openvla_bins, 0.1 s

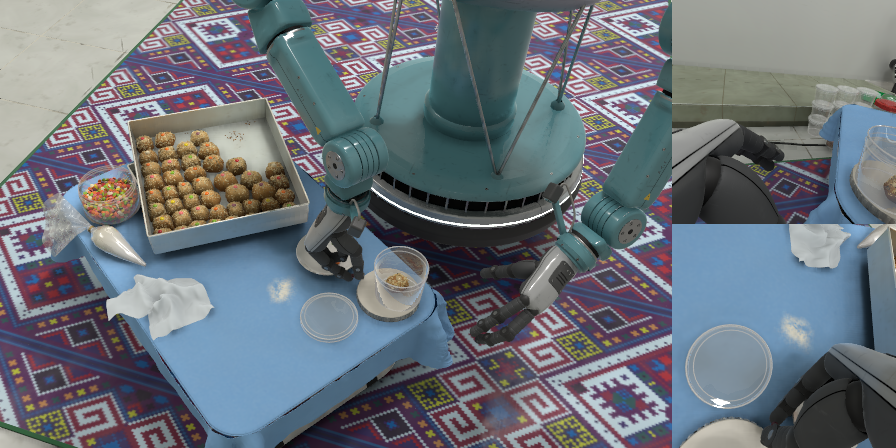R 24 76 1062, 47 71 53, -84 17 51, 0, tips 16 37 124, 16 56 125, 6 44 72. L 223 117 1032, -74 31 59, 24 -69 68, 96, tips 15 12 123, 21 -106 124, 4 -106 125. Camera 851, 2 -70 -72

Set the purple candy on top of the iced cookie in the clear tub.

127 123 123 127 125 126 0 128 128 128 128 128 128 128 128 128 128 128 128 128 128 128 255 128 128 128 128 128 128 128 128 128
